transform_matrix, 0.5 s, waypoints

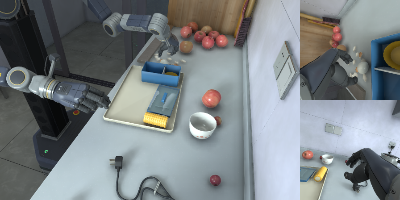R 480 -340 173, 64 30 -70, 77 -28 58, 20, tips 15 30 124, 23 64 125, 6 64 125, -10 40 66, -22 39 59. L 573 178 93, -35 31 -89, -72 -69 4, 50, tips 15 -14 125, 24 -79 125, 7 -80 126, -10 -40 66, -22 -39 59. Base. Camera 743 -773 624, -19 73 -66, 96 27 3
right matrix: 0.018 0.765 0.644 0.480 0.913 -0.275 0.302 -0.340 0.408 0.582 -0.703 0.173; gripper: 0.020; thumb: 0.015 0.030 0.124; index: 0.023 0.064 0.125; middle: 0.006 0.064 0.125; ring: -0.010 0.040 0.066; little: -0.022 0.039 0.059
left matrix: 0.598 -0.722 -0.349 0.573 -0.654 -0.691 0.308 0.178 -0.463 0.044 -0.885 0.093; gripper: 0.050; thumb: 0.015 -0.014 0.125; index: 0.024 -0.079 0.125; middle: 0.007 -0.080 0.126; ring: -0.010 -0.040 0.066; little: -0.022 -0.039 0.059
base: 0.000 0.000 0.000

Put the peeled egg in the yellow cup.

right matrix: 0.017 0.765 0.644 0.480 0.913 -0.275 0.302 -0.340 0.408 0.582 -0.703 0.173; middle: 0.006 0.064 0.126; ring: -0.010 0.040 0.067; little: -0.021 0.039 0.059
left matrix: 0.711 -0.569 -0.413 0.567 -0.491 -0.823 0.286 0.191 -0.503 -0.001 -0.864 0.052; little: -0.021 -0.039 0.059
